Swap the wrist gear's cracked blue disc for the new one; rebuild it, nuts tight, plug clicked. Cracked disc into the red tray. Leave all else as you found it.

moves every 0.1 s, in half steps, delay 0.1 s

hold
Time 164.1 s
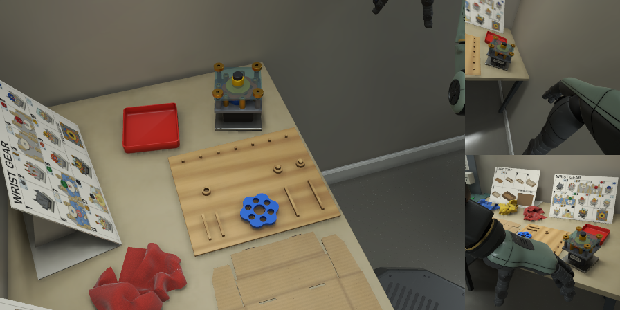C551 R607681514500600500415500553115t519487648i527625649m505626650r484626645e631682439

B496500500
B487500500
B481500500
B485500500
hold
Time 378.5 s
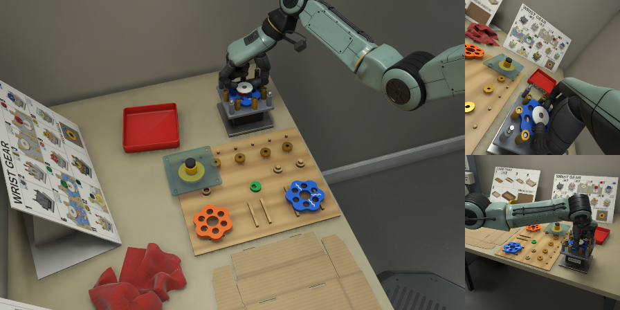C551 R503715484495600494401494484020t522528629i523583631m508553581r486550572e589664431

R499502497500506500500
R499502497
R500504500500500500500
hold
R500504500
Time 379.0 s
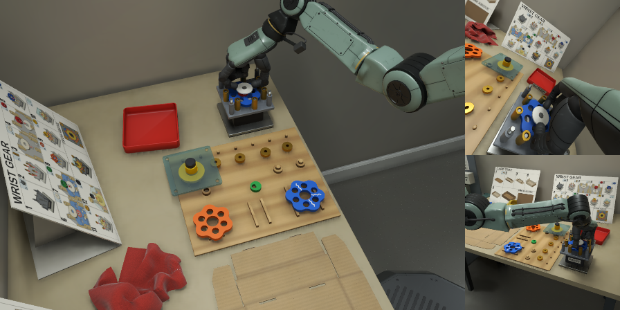C551 R503716484495600494401494486020t522528629i523583631m508553581r486550572e589665430

hold
hold
hold
Rt500501499i500499499
Rt500501500i500500501
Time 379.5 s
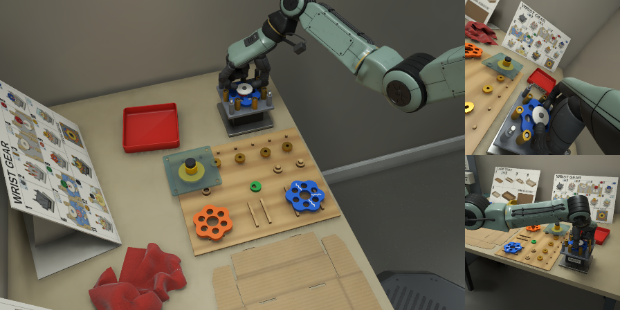C551 R503716484495600494401494486020t522528629i523583631m508553581r486550572e589665430

Rt500499500i500501500
Ri500501500
Rt500498500i500502500
Rt500496500i499505500m500500504r500499503
Rt500496500i499505500m500500506r500499505
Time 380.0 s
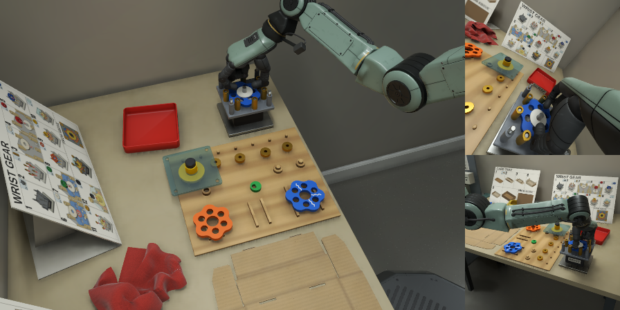C551 R503716484495600494401494486023t522527629i523585631m508553581r486550572e589665430

Rm500500506r500499506
Rm500500504
Rm500500503
Rr500500501
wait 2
R500466496t500504499i500498499
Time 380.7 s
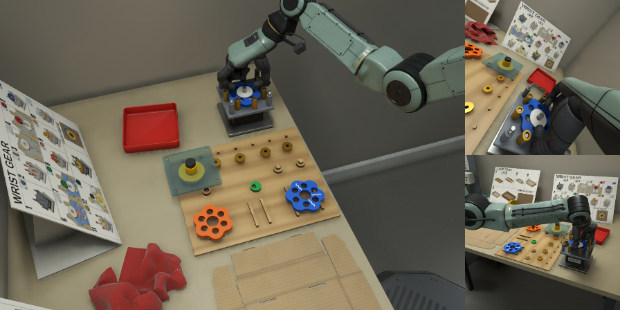C551 R503716484495600494401494486028t522523629i522589631m508553589r486549579e589665430

R502436489501498498500t500506500i500496500
R503438464501496498500i500495500
R506458433501496498500t500499500i500499500
R507480413501496498500t500501499i500498499m500500498r500500499
R506494403501494498500t500498500i500498500m500500501r500500501
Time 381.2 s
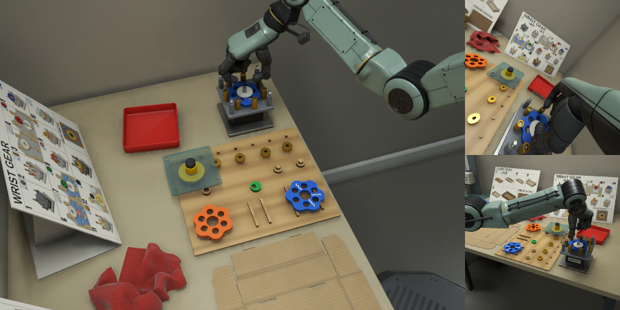C551 R503705476495600495401495484021t522528629i522585631m508553589r486549579e590668425

R507500401501494498500t500501500i500499500m500500501
R509502402501494498500t500501500i500498500m500499500r501500500
R510502400499494497500t500501500i500499500m500499500r501500500
R507500401499494497500m500500499
R507500401502494497500t500501500m500501500
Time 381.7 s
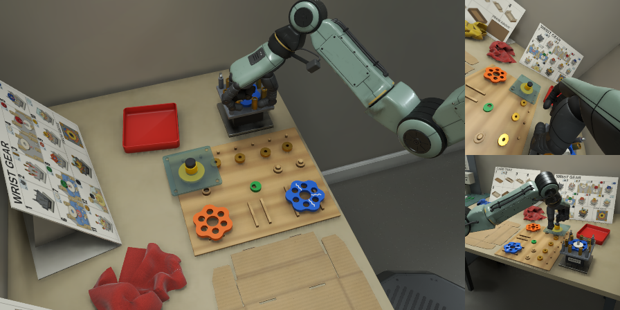C551 R506704449497600497402496480019t522529629i523583630m508552589r487549580e596679409

R508504404
R508512408501496498500m500500501r499500500
R507522417501494498500
R504546444499494497500
R502568473498496499500
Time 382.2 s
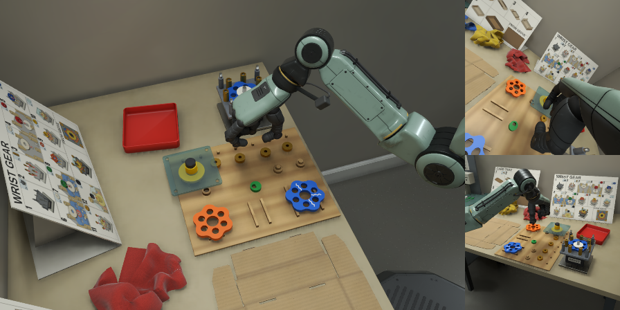C551 R508706424499600500403499475019t522530629i523583630m508552590r486549580e603685395

R501578491500498500500
R501576498500498500500
R502570501500498500500
R500562500502498501500
R500542500
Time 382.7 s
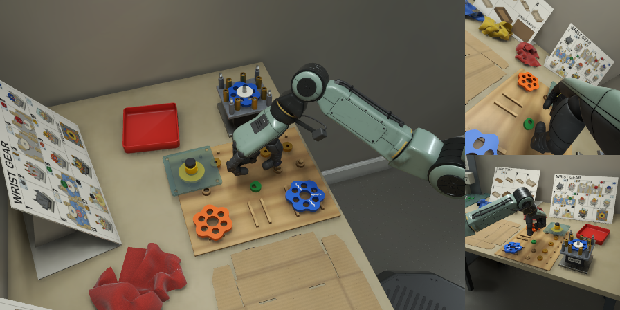C551 R508726420500600499404500472018t522530629i523583630m508552590r486549580e608687391

R500522500
R500508500500500500500
hold
hold
R506510499500488500500
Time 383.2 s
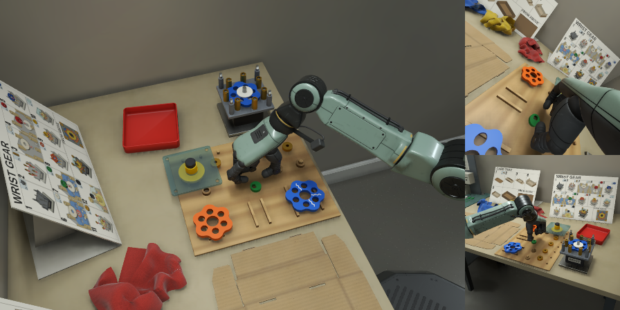C551 R508732420500600500404500472018t522530629i523583630m508552590r486549580e609687390

R508522498500478500500
R506532499500484500500
R503536499500492500500
R502530501
R500518500
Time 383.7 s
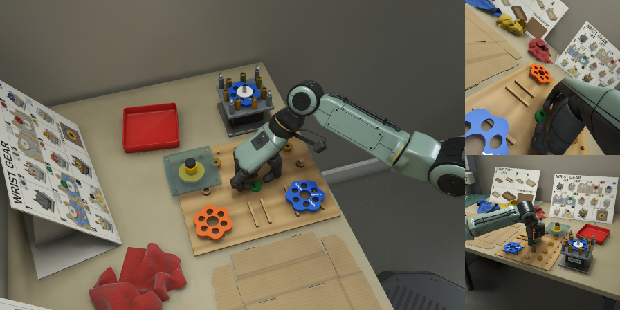C551 R509739420500600500408500461018t522530629i523583630m508552590r486549580e608687391

hold
hold
Rt500501500i500499500
Rt500505500i500496500
hold
Ri500496501
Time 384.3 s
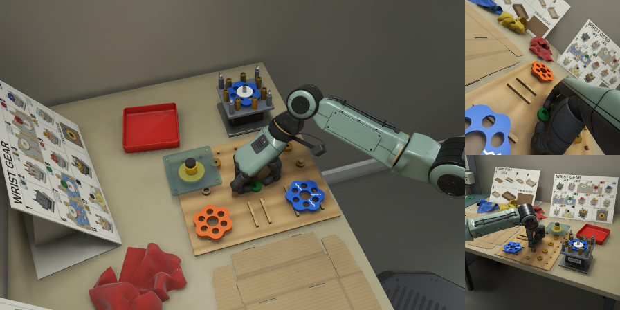C551 R509741420500600500408500460017t522531629i523582630m508552590r486549580e608687391

Rt500502500i500496501
Rt500497500i500500501
Rt500499499i500498499m500500499r500500499
R502504501t501501498i501497498m500499496r500500496
Rt501504499i501496499
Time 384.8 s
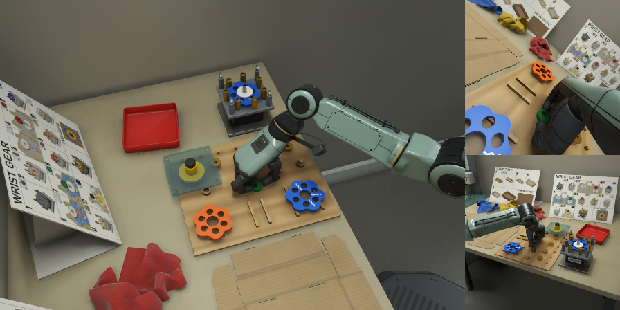C551 R509741420500600500408500460014t522533629i523579631m508552590r486549580e608687391

Rm500500496r500500496
Rm500500496r500500497
Ri500497499m500500496r500500497
Rt500503499i500496499m500500496r500501497
Rm500500496r500501497
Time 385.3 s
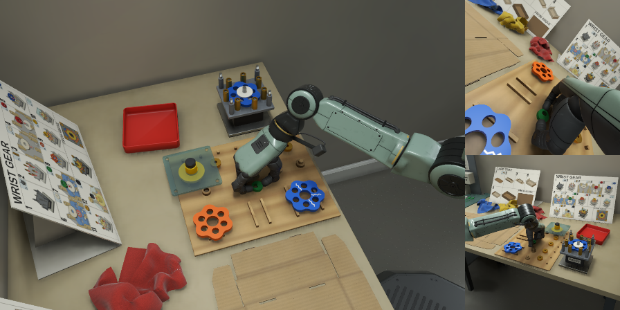C551 R509741420500600500408500460011t523534628i524577630m508552583r486549574e608687391

Rm500501497r500501497
hold
hold
Rm500501499r500501499
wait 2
R500480500
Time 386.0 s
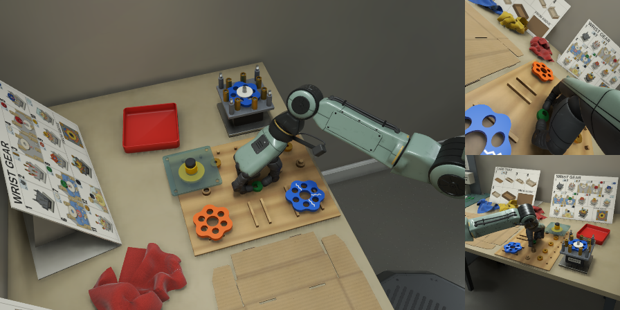C551 R509741420500600500408500460011t523535628i523577630m508553578r486551569e608687391

R500454500500502500500
R498432499
R500420500500502500500
R499416502
R499416502500502500500
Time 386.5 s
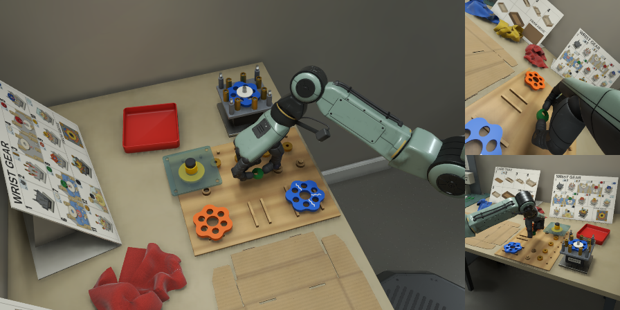C551 R509725420499600500408500462011t523535628i523577630m508554578r486551569e608687392

R499416506
R497420520499502497500
R496442552499504497500
R492468585498504499500
R491488602498504499500
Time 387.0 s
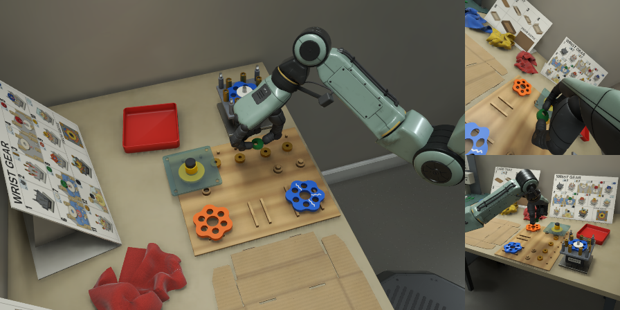C551 R509706428500600500407500464011t523535628i523577630m508554578r486551569e601684397

R491496605500504500500
R489498604500504500500
R489498604500506500500
R491500605502506501500
R491500605
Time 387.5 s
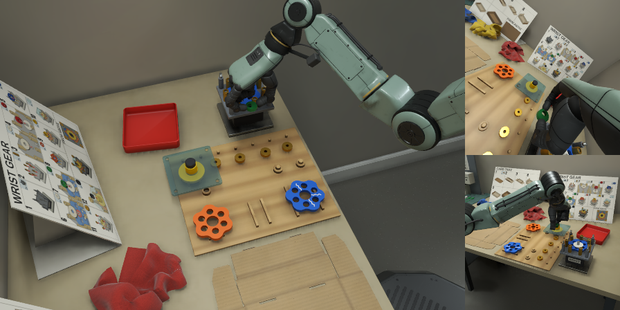C551 R506705457500600499405500468011t523535628i523577630m508554578r486551569e593676414

R491500605503504499500
R492502601503506499500
R494520574
R496536545
R498534522503502502500
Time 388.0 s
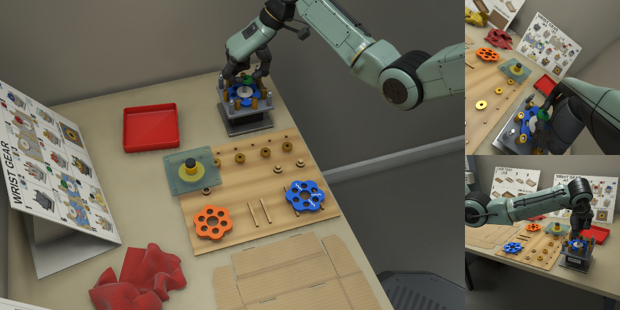C551 R504708481501600499404500471011t523535628i523577630m508554578r486551569e586663430

R498520511
hold
hold
hold
hold
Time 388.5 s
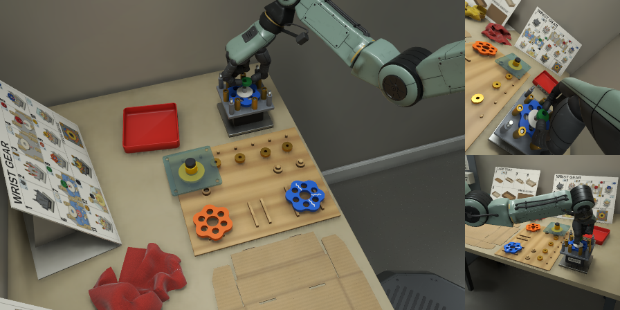C551 R504712484500600500404500472011t523535628i523577630m508554578r486551569e586662431

R498510499499490497500
R497520498496482495500
R496514500498488496500
R497508501498496499500
R499502497500496500500
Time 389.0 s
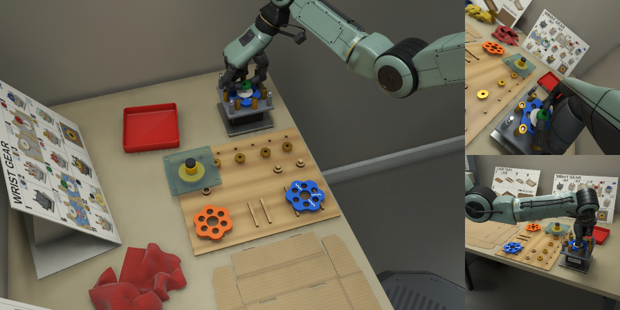C551 R503715484502600499407502464011t523535628i523577630m508554578r486551569e584659434

R502500497500494500500
R501502498500498500500
R500502500500504500500
R502502501500506500500
R503502499500506500500
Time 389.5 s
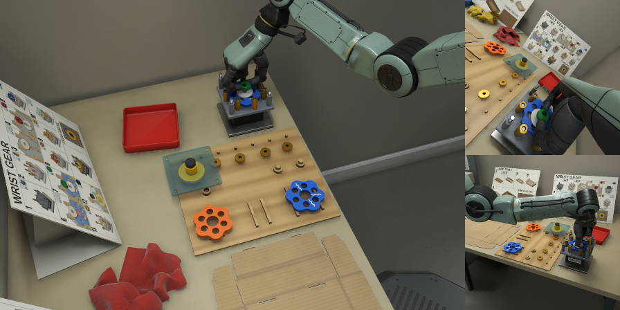C551 R504715483502600498407502463011t523535628i523577630m508554578r486551569e584658434

R502502501
hold
R499500502500496500500
R499502502500494500500
R497500501500494500500
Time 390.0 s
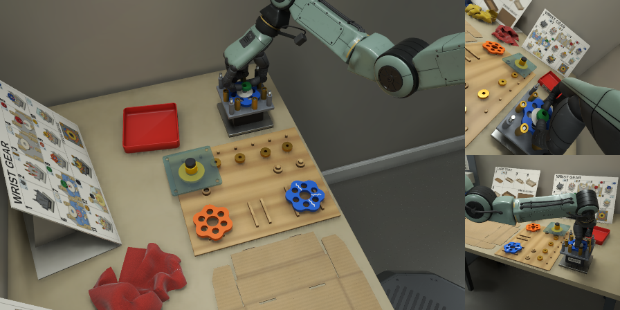C551 R504716484502600498407502463011t523535628i523577630m508554578r486551569e584659434

R498502499
R499500497500502500500
R499500497500506500500
R500504500
R500508500500500500500
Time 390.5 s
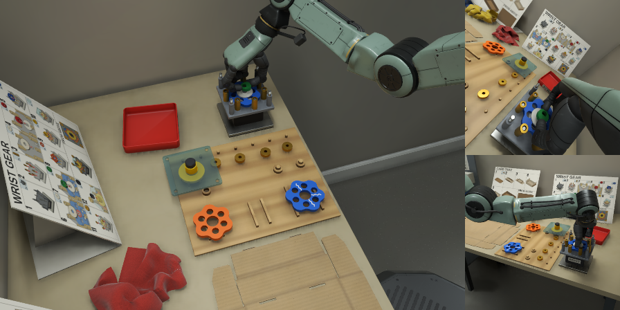C551 R504716483502600498407502464011t523535628i523577630m508554578r486551569e584658434

R500508500
R500506500t499502499
hold
hold
hold
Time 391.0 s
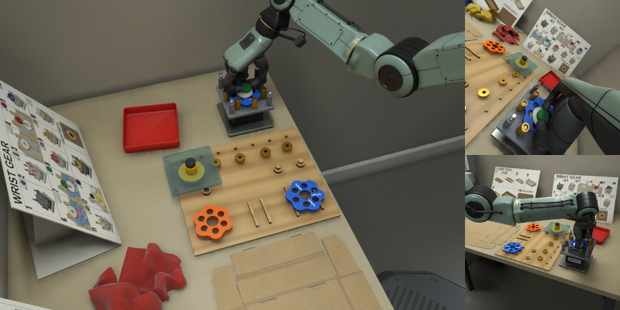C551 R504717484502600498407501464011t522535628i523577630m508554578r486551569e584658434

R500502500t500501499i501498499
Rt501500500i500500501
Rt500499500i500501500
hold
Rt500499500i500501500
Rt500498500i500502500
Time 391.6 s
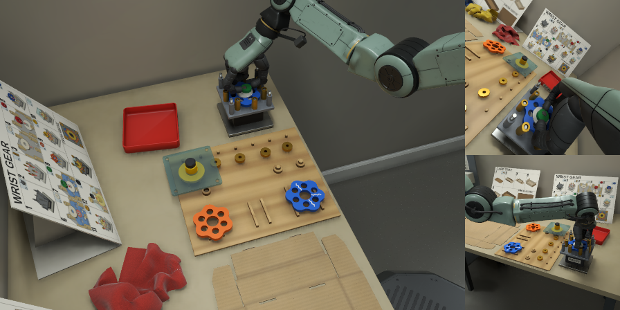C551 R504717484502600498407501464013t523534629i524577630m508554578r486551569e584659434

Rt500495500i499506500
Rt500494500i499507500
Rt500497500i499507500
Ri499507501
Rt500501500
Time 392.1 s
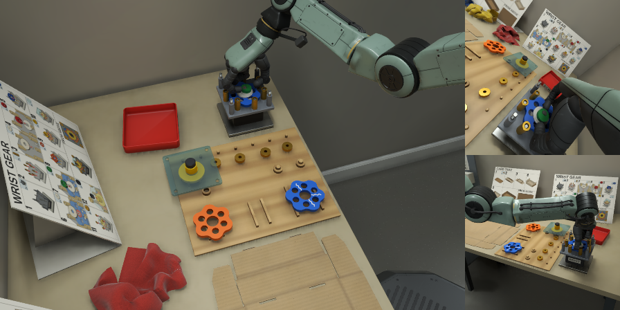C551 R504717484502600498407501464020t523528629i523580629m508554578r486551569e584659434

Ri499507501
Ri498507502
hold
hold
R494498499t500497500i498511501m500499505r500498505
R494492499i498513501m500499508r500498507
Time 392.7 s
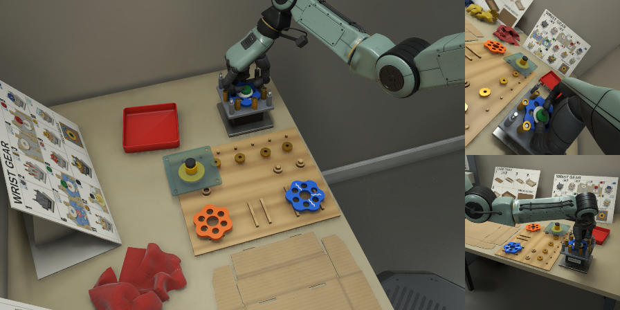C551 R505717484502600498407501463020t523529629i523582630m508554578r486551569e584659434

R494490499t500497500m500499509r500498508
R496492500m500500506r500499505
Ri500498500m500500504r500500503
Ri501495500r500500502
Ri501494500
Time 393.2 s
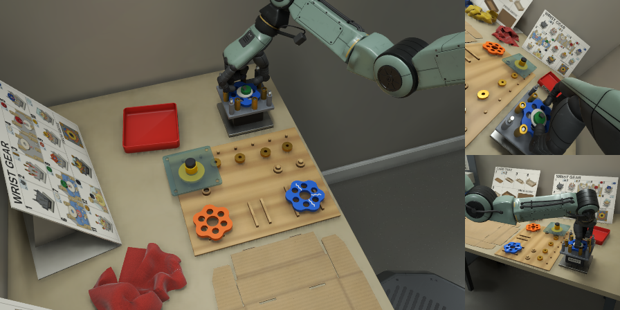C551 R503715483502600498407502464029t523525629i521594631m508552588r486548578e584658434

hold
Ri500498500
hold
hold
R501492498501500503500
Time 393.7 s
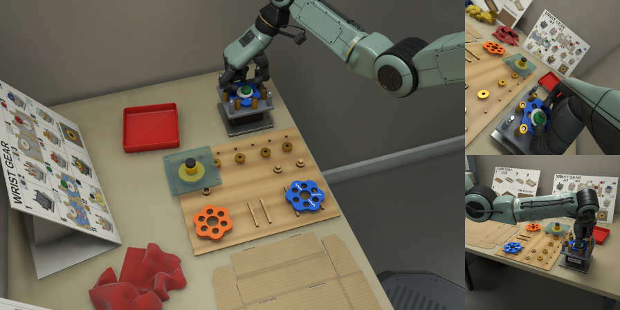C551 R504715484502600498407502464025t523525629i522588631m508552589r486548579e584658434

R501484498502500504500
R501476498
R500466500502500501500
R500454500
R500448500
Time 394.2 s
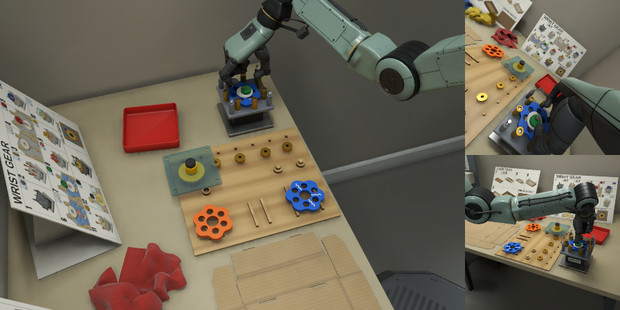C551 R504708483500600500407500464025t523525629i522588631m508552589r486548579e585660433

R500464500
hold
hold
hold
hold
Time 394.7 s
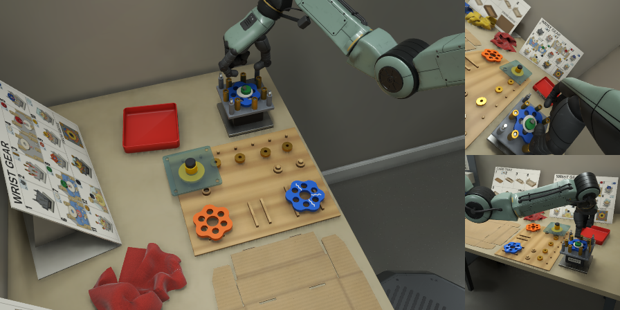C551 R504702483500600500407500464025t523525629i522588631m508552589r486548579e584659434

Rt500498505i499504506
Rt500488515i498515516
Rt500474519i498528517
Rt498467513i499531510
Rt498474504i500519502
Rt497487499i500508499
